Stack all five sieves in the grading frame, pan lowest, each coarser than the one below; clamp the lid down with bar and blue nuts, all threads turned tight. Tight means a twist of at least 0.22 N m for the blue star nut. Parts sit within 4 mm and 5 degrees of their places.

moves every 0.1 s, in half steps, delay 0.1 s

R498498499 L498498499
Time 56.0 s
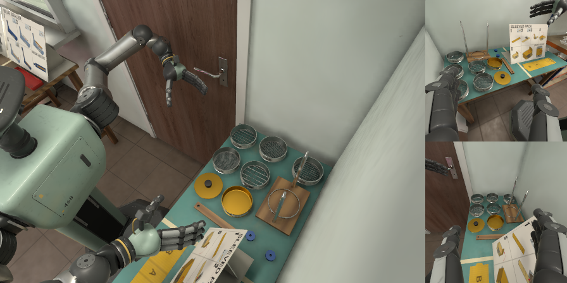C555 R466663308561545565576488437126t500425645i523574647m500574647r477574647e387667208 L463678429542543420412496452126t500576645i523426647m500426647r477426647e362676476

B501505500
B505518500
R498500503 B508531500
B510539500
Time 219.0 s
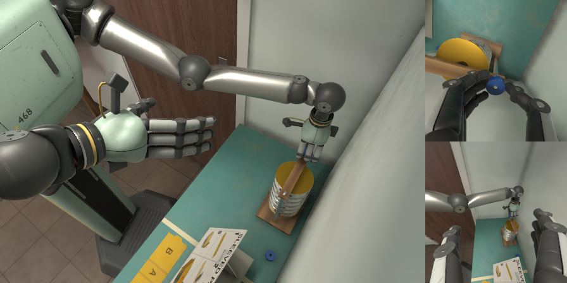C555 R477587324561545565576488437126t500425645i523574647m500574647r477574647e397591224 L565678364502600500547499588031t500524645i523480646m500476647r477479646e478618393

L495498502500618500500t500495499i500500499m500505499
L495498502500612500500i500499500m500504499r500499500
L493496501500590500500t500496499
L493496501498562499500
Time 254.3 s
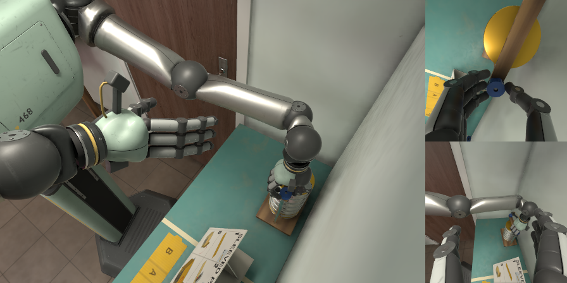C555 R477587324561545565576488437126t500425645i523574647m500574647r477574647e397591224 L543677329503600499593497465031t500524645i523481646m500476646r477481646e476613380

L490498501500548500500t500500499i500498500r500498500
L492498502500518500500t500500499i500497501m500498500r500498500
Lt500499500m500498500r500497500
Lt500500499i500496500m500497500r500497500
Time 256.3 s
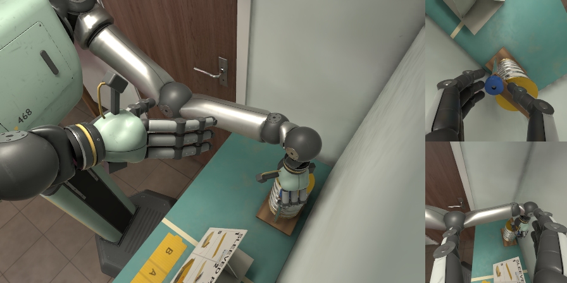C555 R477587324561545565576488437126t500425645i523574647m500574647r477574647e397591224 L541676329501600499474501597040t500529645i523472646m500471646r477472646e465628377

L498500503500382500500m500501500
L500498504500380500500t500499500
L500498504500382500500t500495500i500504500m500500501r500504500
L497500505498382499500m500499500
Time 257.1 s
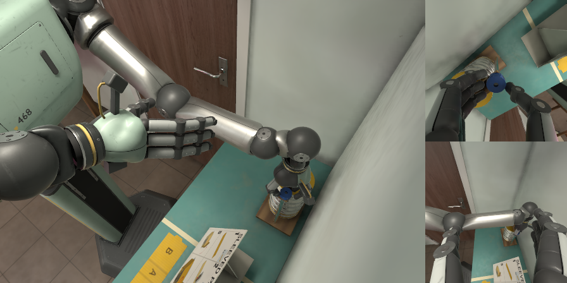C555 R477587324561545565576488437126t500425645i523574647m500574647r477574647e397591224 L541677329502600499403502475036t500525645i523475647m500472646r477475647e464629375

L498500503500580500500t500476490i500512496m500513497r500512496
L501498503501606498500t500483494i500507498m500510498r500507498
L501498503501618498500t500486495i500504499
L500498500500624500500t500491497i500503499m500509498r500498501
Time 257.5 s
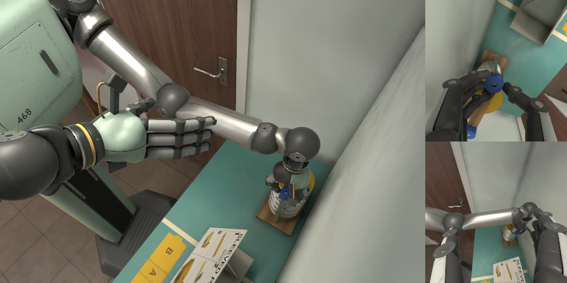C555 R477587324561545565576488437126t500425645i523574647m500574647r477574647e397591224 L541677329502600500406502535029t500520644i523481645m500473646r477486644e463630377

L498498499500622500500t500494499i500502500m500508499r500497502
L494498499500620500500t500496499i500501500m500507499r500496502
L491498500500622500500t500497499i500500501m500506499r500496501
L491498500502622501500t500498499i500499500m500506499
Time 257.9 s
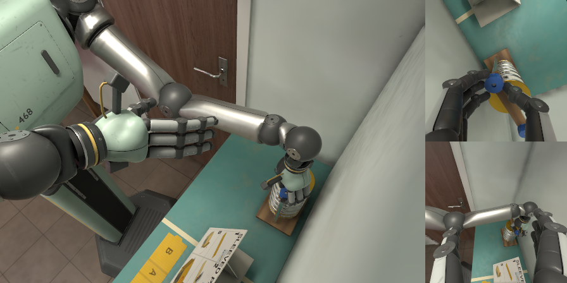C555 R477587324561545565576488437126t500425645i523574647m500574647r477574647e397591224 L542677329502600499470502595030t500521644i523480646m500472647r477483645e464629377

L491498500503622499500t500499500m500505499r500497500
L494498503501622498500t500500501i500498500r500497501
L495498504500620500500t500498500i500499501m500506499r500499501
L496498503500620500500t500495499i500501500e528464504
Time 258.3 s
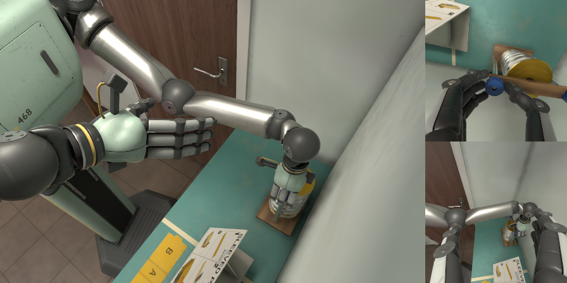C555 R477587324561545565576488437126t500425645i523574647m500574647r477574647e397591224 L541677329503600499556499583032t500523645i523479646m500474647r477479646e467626377

L497498501500620500500i500501500r500501500
L497498501500618500500t500496499m500502500
L496498500501620498500t500497499i500499500r500499500
L493498501501620498500t500497499m500501500
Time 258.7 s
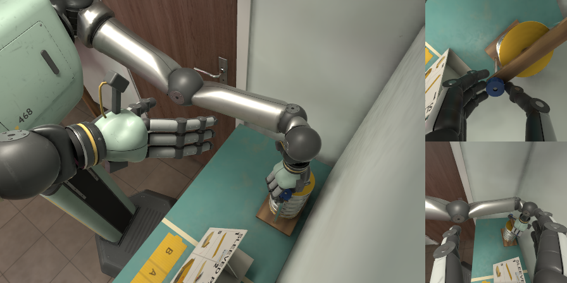C555 R477587324561545565576488437126t500425645i523574647m500574647r477574647e397591224 L542677329502600499600498507031t500524645i523479646m500475647r477479646e473618379

L490498501502602501500t500498500r500499500
L492498502502578501500t500499500i500501500m500499500r500501500
L492498502500524500500i500499500r500499500e503494499
L492498502500466500500t500499499m500498500
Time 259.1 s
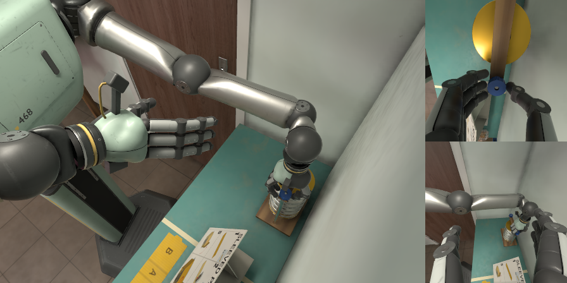C555 R477587324561545565576488437126t500425645i523574647m500574647r477574647e397591224 L542677329502600499583498444034t500527646i523479646m500475647r477479646e478609379

L492498502499420502500i500498500m500498500r500498500
L495498504499392502500t500500499i500497500m500497500r500497500e480536495
L496498507499380502500t500503499i500495500m500495500r500495500
L495498504499380502500m500497500r500495500
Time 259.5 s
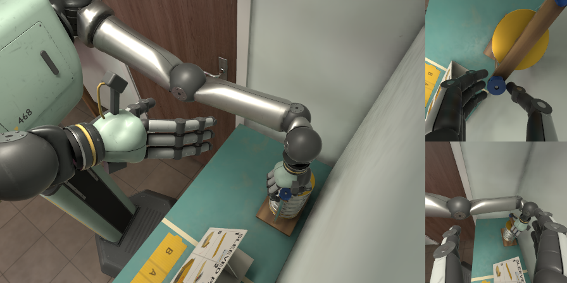C555 R477587324561545565576488437126t500425645i523574647m500574647r477574647e397591224 L542677329502600499600498502037t500528645i523476646m500473647r477476647e475614379

L498498503500378500500m500499500
L498498503500380500500t500501500m500501500
L496498503500382500500i500499500m500502500
L498498503500380500500
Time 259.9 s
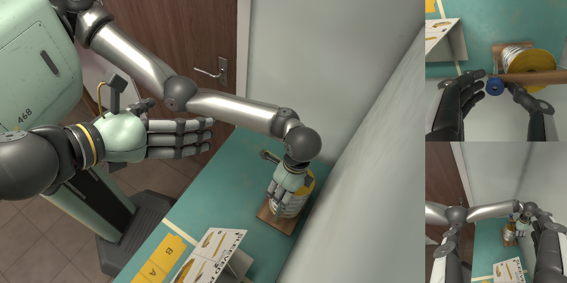C555 R477587324561545565576488437126t500425645i523574647m500574647r477574647e397591224 L541677329501600499559500581042t500530645i523473646m500471647r477472647e469623377

L498498503500382500500m500501500
L498498503498382499500t500499500
L498500503498382499500
L498500503499382502500
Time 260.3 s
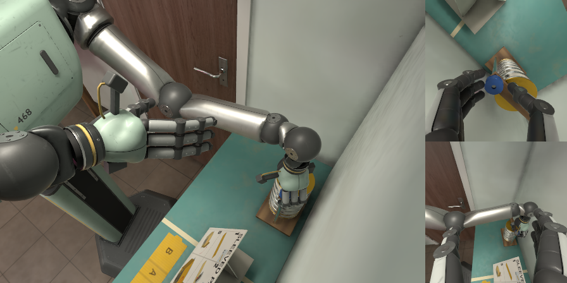C555 R477587324561545565576488437126t500425645i523574647m500574647r477574647e397591224 L541676329502600499473501596041t500530645i523472646m500471647r477472647e465628377

L500498504499384502500
L500496504500380500500t500499500r500501500
L497498505500382500500t500495500i500504500r500504500
L497500505498384499500r500505500
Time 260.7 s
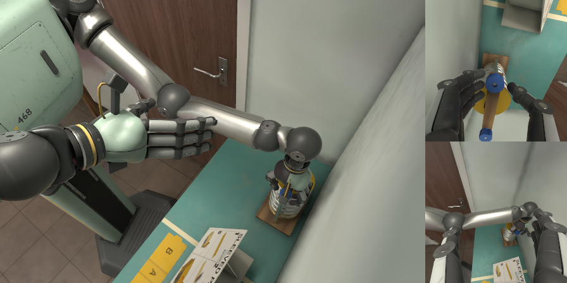C555 R477587324561545565576488437126t500425645i523574647m500574647r477574647e397591224 L541677329501600499408502540040t500529645i523472646m500472647r477472647e464629376

L498500503500398500500t500495500i500504500r500505500
L498498503500424500500t500498499i500501500m500502499r500501500
L497498501500476500500t500490497i500504499m500507499r500504499
L497498501500534500500t500482494i500508498m500511498r500508498
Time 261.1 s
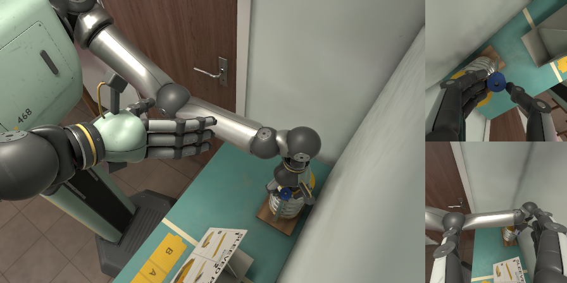C555 R477587324561545565576488437126t500425645i523574647m500574647r477574647e397591224 L541677329502600499403502475035t500526645i523476646m500473646r477477647e464628375

L499498502501580498500t500478492i500510497m500512497r500510497
L501498503501608498500t500485495i500505499m500509498r500506499
L501498503500620500500t500488496
L500498500500622500500t500492498i500502500m500508499r500498501
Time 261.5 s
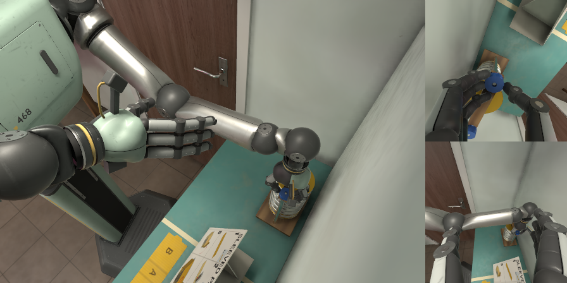C555 R477587324561545565576488437126t500425645i523574647m500574647r477574647e397591224 L541677329502600500407502536029t500521644i523480645m500474647r477485644e463630376

L497498501500620500500t500496499i500501500m500507499r500496501
L494498499500620500500t500498499i500500501m500506499r500496501
L493498501500622500500t500499500i500499501m500506499r500496501
L493498501500622500500t500499500m500505499r500497501
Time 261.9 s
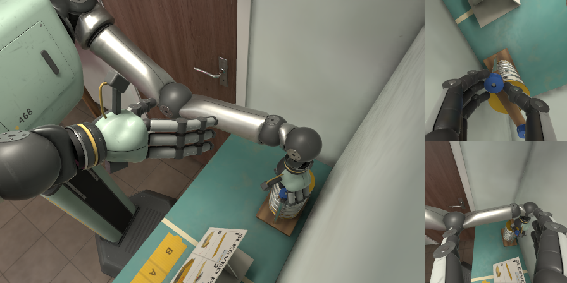C555 R477587324561545565576488437126t500425645i523574647m500574647r477574647e397591224 L542677329502600499471501596031t500521644i523480646m500473647r477482645e464629377

L492498502500618500500t500500501
L491498504501620498500i500499500r500498500
L494498503501620498500m500504499
L498498503502620501500t500499499i500499500
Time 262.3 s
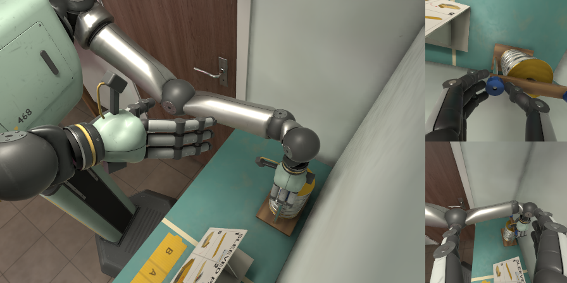C555 R477587324561545565576488437126t500425645i523574647m500574647r477574647e397591224 L541677329503600499556499583032t500524646i523479647m500474647r477480646e467626377

L499498502500620500500i500499500
L497498501500618500500e532454509
L496498500500620500500
L495496502501618498500t500496499i500501500
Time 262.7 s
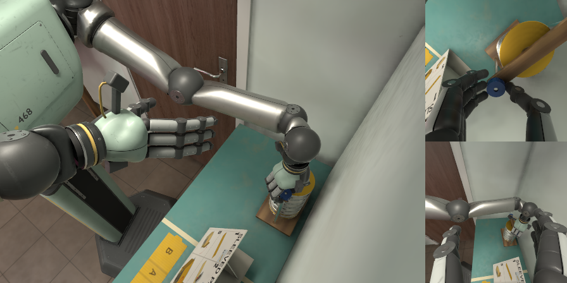C555 R477587324561545565576488437126t500425645i523574647m500574647r477574647e397591224 L542677329502600499600498507032t500525645i523478647m500476646r477479646e473618379

L493496501501602498500t500498500
L492496502500580500500t500499500i500499500m500499500
L492496502500548500500t500499500r500499500
Lt500499499i500498500m500498500
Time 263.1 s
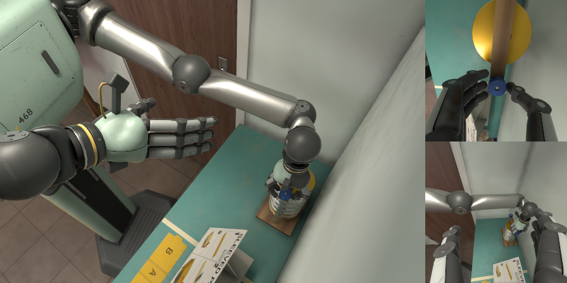C555 R477587324561545565576488437126t500425645i523574647m500574647r477574647e397591224 L542677329502600499581498442034t500527646i523478647m500476646r477479646e478609380

L494498503t500499499i500498500m500498500r500498500
Lt500501499i500497500m500496500r500497500
Lt500502499i500496500r500496500
Lm500498500
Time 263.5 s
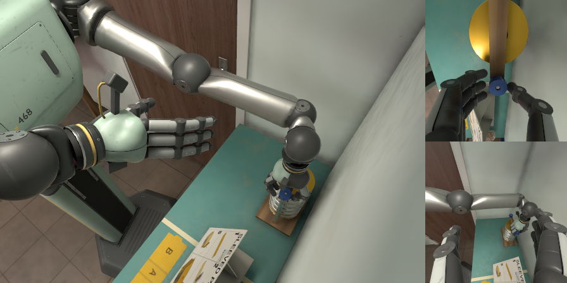C555 R477587324561545565576488437126t500425645i523574647m500574647r477574647e397591224 L542677329502600499579498439039t500529645i523475647m500473646r477477646e478608380

L495498502500476500500
L496496500499446502500m500501500e491516495
L496496500499418502500
L496498503500396500500i500499500r500499500
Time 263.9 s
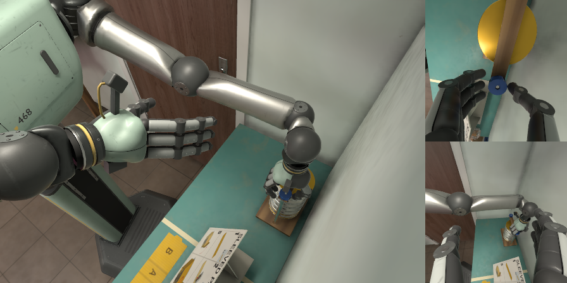C555 R477587324561545565576488437126t500425645i523574647m500574647r477574647e397591224 L542677328502600499593498462041t500530645i523473647m500472646r477474646e477610379

L497498505500384500500t500499500m500499500r500498500
L495498504499380502500
L496498503499382502500m500499500
L496498503500380500500
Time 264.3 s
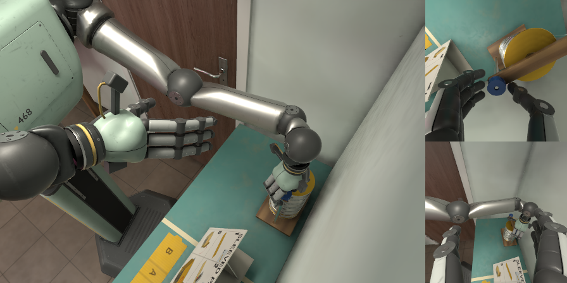C555 R477587324561545565576488437126t500425645i523574647m500574647r477574647e397591224 L541677328501600499588499547040t500530645i523472647m500472646r477473646e472618378

L496498503500382500500
L498498503498382499500
L497498505498380499500
L498498503500380500500
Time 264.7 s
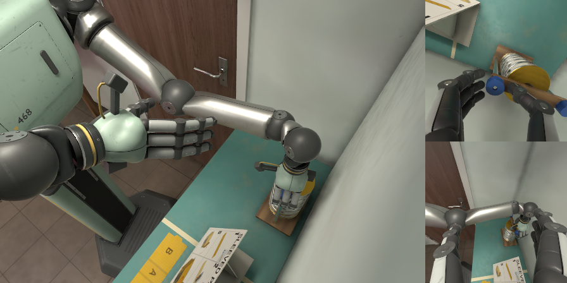C555 R477587324561545565576488437126t500425645i523574647m500574647r477574647e397591224 L541677328502600499518501598040t500530645i523472647m500472646r477472646e467626377

L498498503499384502500
L498498503500382500500
L498500503500382500500m500501500
L500498504498382499500t500499500i500501500m500500501
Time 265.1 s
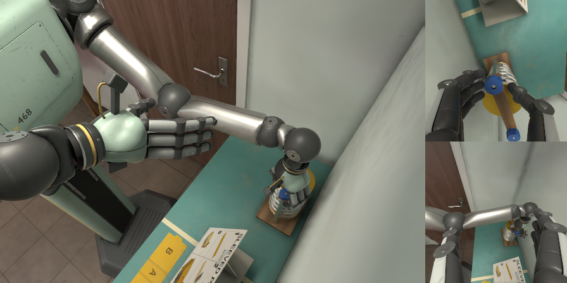C555 R477587324561545565576488437126t500425645i523574647m500574647r477574647e397591224 L541677328502600500435501576041t500530645i523472647m500471646r477472646e464629377

L500498504498382499500t500496500i500505500m500499500r500504500
L498500503499384502500t500495500m500499500
L498500503499400502500t500495500i500505500
L496498503500420500500t500499500i500501500m500501500r500499501
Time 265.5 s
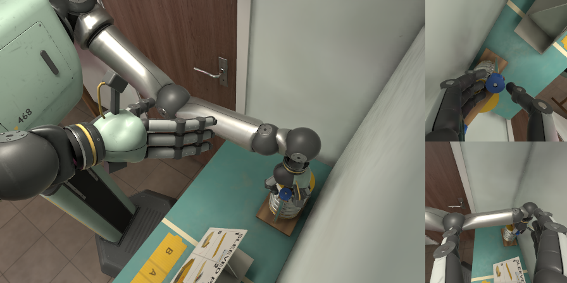C555 R477587324561545565576488437126t500425645i523574647m500574647r477574647e397591224 L541677329501600499400501498038t500526645i523476647m500471647r477475646e463630376

L496498503501476498500t500491498i500505499m500507499r500504500
L498498503501534498500t500482494i500509498m500512498r500509498
L498498503500582500500t500476490i500513496m500514496r500513496
L500498504500608500500t500483493i500507497m500510497r500508497
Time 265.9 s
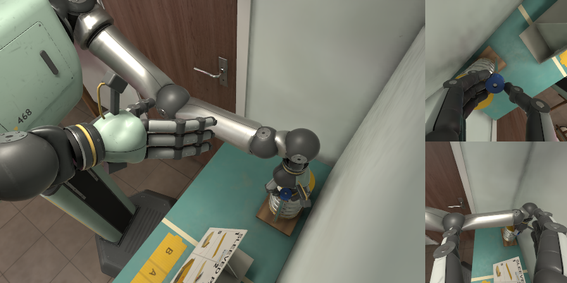C555 R477587324561545565576488437126t500425645i523574647m500574647r477574647e397591224 L541677328502600500400502495030t500521644i523482646m500474646r477481645e463629376

L501498503501618498500t500489497i500505499m500509498r500502500
L499496502501618498500t500496499i500502500m500507499r500496502
L497496501500620500500t500497499i500501500m500506499r500495502
L496498500500622500500t500498500i500501500r500496502
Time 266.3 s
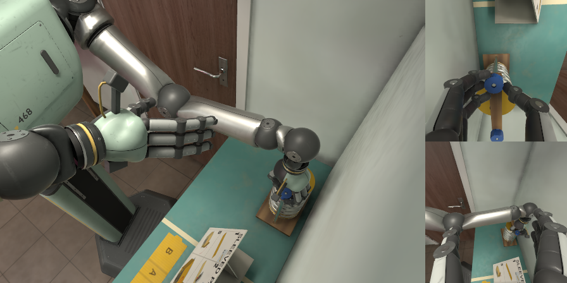C555 R477587324561545565576488437126t500425645i523574647m500574647r477574647e397591224 L542677329503600500432502574030t500521644i523481646m500472647r477484645e463630377

L494498499500620500500t500499500m500505499r500497501
L491498500502620501500t500499500i500499500r500497500
L495498502502620501500t500501500r500498500
L496498503500618500500m500504500
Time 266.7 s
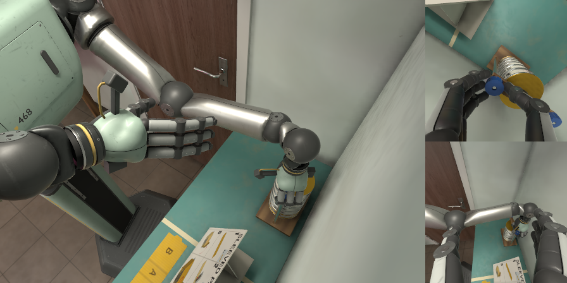C555 R477587324561545565576488437126t500425645i523574647m500574647r477574647e397591224 L541677328502600500516500599032t500523645i523481646m500473647r477480646e465628377

L499498502500618500500t500498500e525470505
L499498502500618500500t500495499i500501500m500502500
L497498501500618500500t500493498i500502500m500502499r500501500
L496498500501620498500
